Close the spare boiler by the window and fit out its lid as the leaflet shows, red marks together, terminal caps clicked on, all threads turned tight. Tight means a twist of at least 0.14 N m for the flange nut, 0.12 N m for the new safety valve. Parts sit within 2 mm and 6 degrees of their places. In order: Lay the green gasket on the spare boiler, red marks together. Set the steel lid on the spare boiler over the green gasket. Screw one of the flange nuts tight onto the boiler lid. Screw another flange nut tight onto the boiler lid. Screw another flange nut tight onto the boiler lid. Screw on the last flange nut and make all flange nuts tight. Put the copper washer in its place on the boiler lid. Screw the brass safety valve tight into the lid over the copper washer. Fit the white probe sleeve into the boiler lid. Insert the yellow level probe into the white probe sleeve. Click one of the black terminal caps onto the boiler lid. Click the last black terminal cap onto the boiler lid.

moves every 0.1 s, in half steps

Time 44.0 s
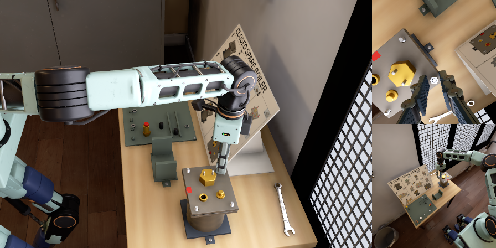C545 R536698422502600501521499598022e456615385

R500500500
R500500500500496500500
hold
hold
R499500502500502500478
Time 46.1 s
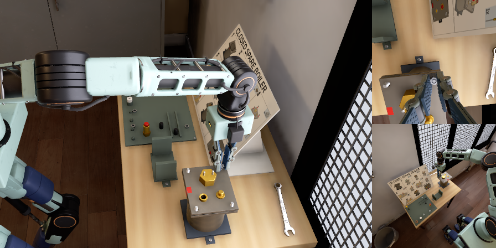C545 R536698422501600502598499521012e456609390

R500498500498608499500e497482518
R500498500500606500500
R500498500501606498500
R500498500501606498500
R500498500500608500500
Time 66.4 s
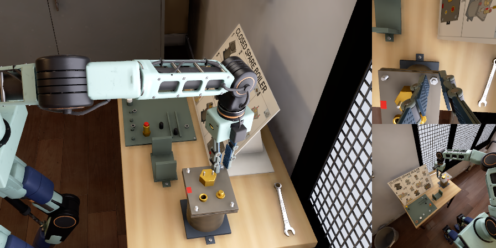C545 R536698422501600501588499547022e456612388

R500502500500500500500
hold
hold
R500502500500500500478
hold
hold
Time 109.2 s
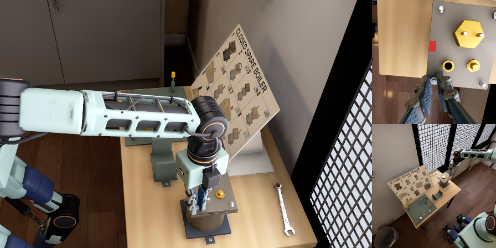C545 R519698390502600501591498541012e437605367

R498498501500608500500
R498496501500606500500
R498496501499606502500e503476526
R498496501499608502500
R498496501500608500500
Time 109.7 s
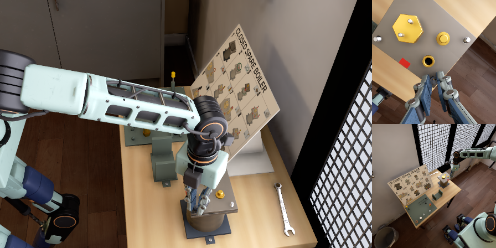C545 R519699390502600501583499445012e437599374

R498496501500608500500e503478526
R498496501500608500500
R498496501500608500500
R498496501500606500500
R498496501500606500500e505486528
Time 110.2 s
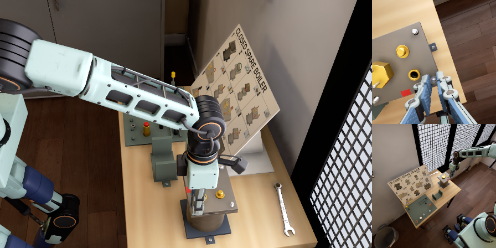C545 R519699390502600501498501400012e439593382

R498496501500608500500
R498496501500606500500
R498496501500608500500
R498496501502606501500e505488526
R498496501502606501500
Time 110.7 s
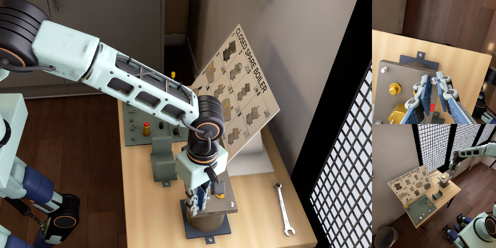C545 R519699390501600501415502448012e440590390

R498496501500608500500
R498496501500608500500
R498496501500606500500e505492526
R498496501500606500500
R498496501500606500500
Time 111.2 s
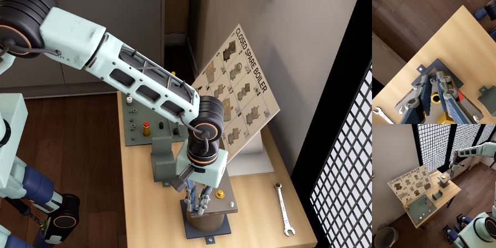C545 R519699390501600501410501544012e442587398

R498494501500584500500
R498494501500540500500
hold
hold
R498494501500500500510
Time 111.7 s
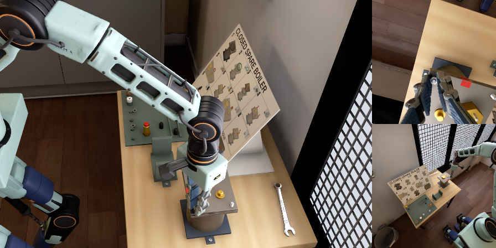C545 R519700390501600501434500575012e443587401

hold
hold
R500502500
R501502498500492500500
R500500500500454500500
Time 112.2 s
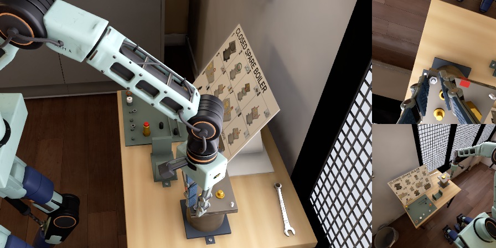C545 R519699390501600501432500574022e442586401

R500500500499414502500e495506472
R501500498499396502500
R501498498500394500500
R500498500500394500500
R500500500500394500500e492510467
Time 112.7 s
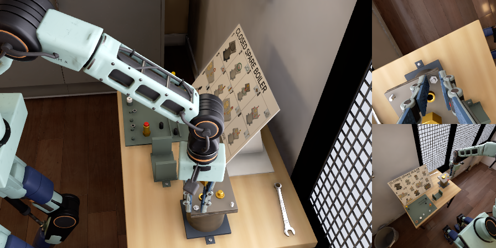C545 R519698390501600501400501492022e441588394

R500502500500392500500
R498500499500394500500
R499500502500392500500
R499500502500392500500e495518465
R500502500499392502500
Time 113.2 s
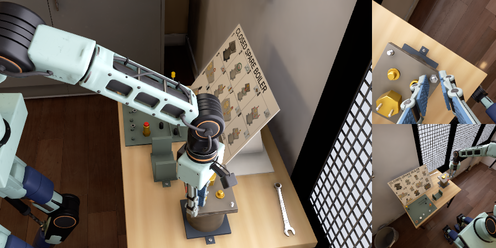C545 R519698391502600501455502411023e439591386

R501500498499394502500
R502500501500394500500
R500500500500392500500e495520465
R500500500500394500500
R498502499500396500500
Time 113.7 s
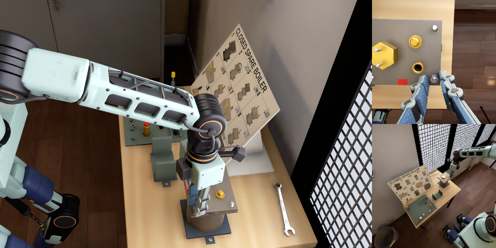C545 R519698390502600501551500414022e438596377

R499502502499396502500
R500500500499394502500e498526470
R500500500500392500500
R501500498500392500500
R499500502500392500500e499528475
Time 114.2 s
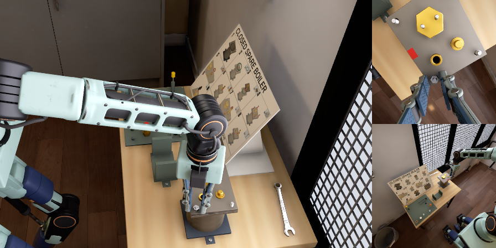C545 R519698390502600501600498496022e437602370

R500502500500392500500
R501502498500394500500
R500502500500394500500e499528479
R499502502500392500500
R500502500500400500500
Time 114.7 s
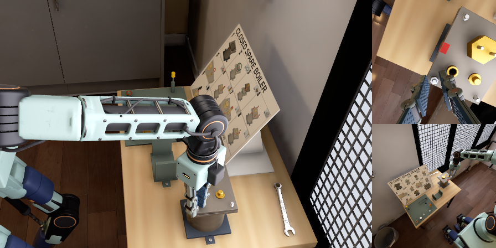C545 R519698390502600501557498582023e436610364

R500500500500438500500
R500500500500478500500
hold
hold
R500500500500500500478
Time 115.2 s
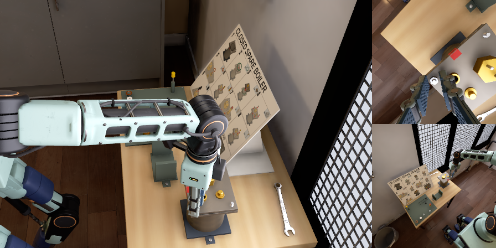C545 R519698390502600501532499595022e436611363

hold
hold
hold
hold
hold
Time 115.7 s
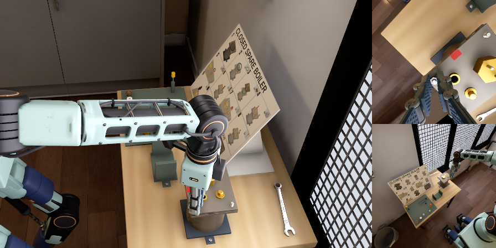C545 R519698390502600501531499595012e436611363

R500500500500524500500e502500501
R500500500500568500500
R500500500500598500500
R500500500500606500500e503476519
R500500500500606500500
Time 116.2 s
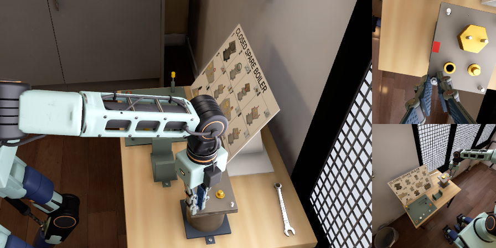C545 R519698390502600501586498550012e436607366

R500502500500606500500
R500502500500608500500e504478522
R500500500499606502500
R498500499499606502500
R498500499500606500500
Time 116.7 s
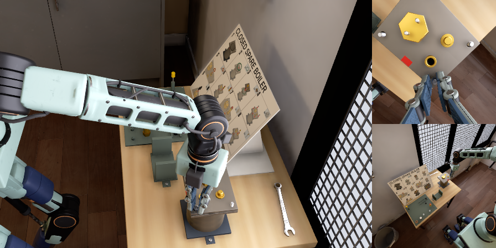C545 R519698390502600501588499453012e437600373

R498500499500606500500e502480523
R498500499500608500500
R498500499499608502500
R496500499499606502500
R496500501500606500500e503482526
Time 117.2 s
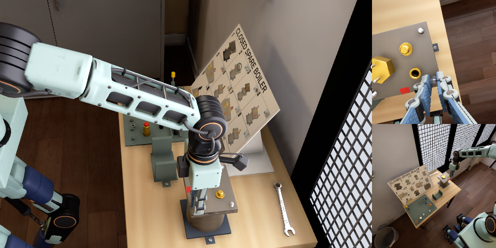C545 R520699390502600501508501400012e438595380

R496500501500608500500
R496500501499608502500
R498500501499608502500
R497500503499608502500e507488529
R497500503500608500500
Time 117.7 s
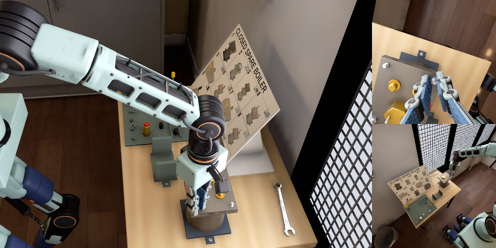C545 R519699390501600501420501440012e440590388

R497498503502608501500
R497498503502608501500
R499498504500608500500
R499498504500608500500e507492529
R499498504500608500500
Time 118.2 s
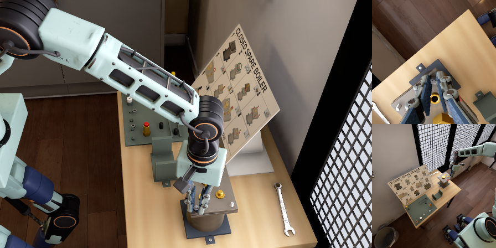C545 R519699390501600501406501535013e442588396

R499498504500608500500
R499498502500586500500
R498498499500542500500
hold
hold
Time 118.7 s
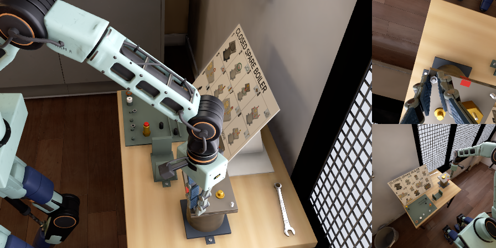C545 R519699390502600501434500575014e443586401

R498498499499498502510
R498498499499498502509
hold
hold
R502502501500498500500
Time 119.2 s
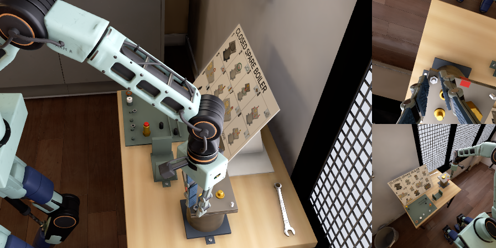C545 R519699390501600501433500575023e443587401

R500500500500484500500
R500500500500470500500e495500486
R500498500500464500500
R500500500500464500500
R499500502500464500500
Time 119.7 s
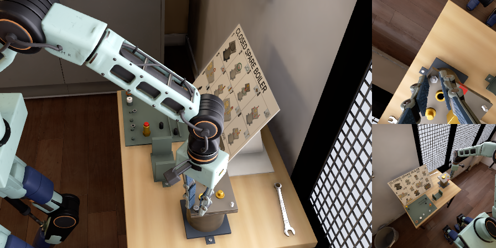C545 R519699391501600501415501553023e442587399

R498498499500464500500
R500498500500464500500
R500500500500464500500
R500500500500464500500
R500498500500462500500
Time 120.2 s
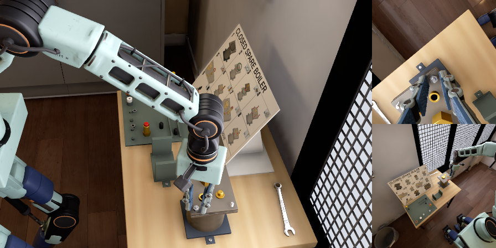C545 R519698390501600501402501521023e441587397

R500498500500464500500e496506482
R500500500500464500500
R501500498500464500500
R499498502500464500500
R500498500500464500500
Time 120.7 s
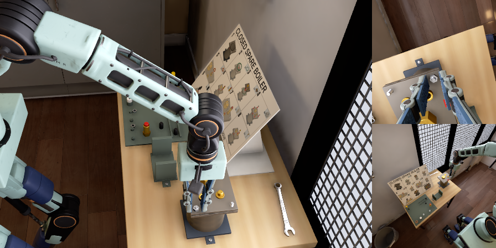C545 R519698391502600501401502490023e440588393

R500498500500464500500
R500498500499464502500
R500498500499464502500
R500500500500464500500
R500500500500464500500
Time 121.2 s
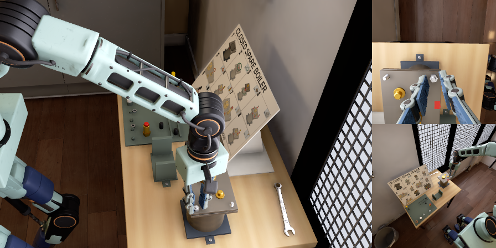C545 R519698390501600501411501454023e440589391

R500500500500464500500
R500498500500464500500
R500498500500464500500e496506482
R500498500502464501500
R501500498500464500500
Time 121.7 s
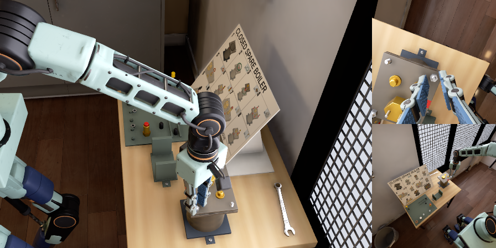C545 R519697390501600501430502429023e439590388

R500500500500464500500
R499500502500464500500
R500498500500464500500
R500498500500464500500
R500498500500464500500
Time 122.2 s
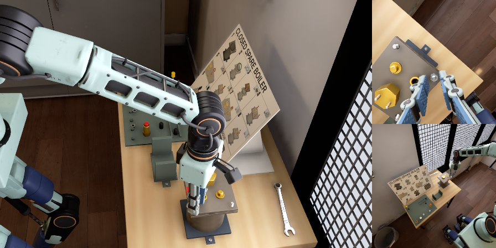C545 R519697390502600501461501408023e439591385

R500500500500464500500
R500500500500464500500
R500498500499464502500
R500498500499464502500e498510485
R500500500500464500500
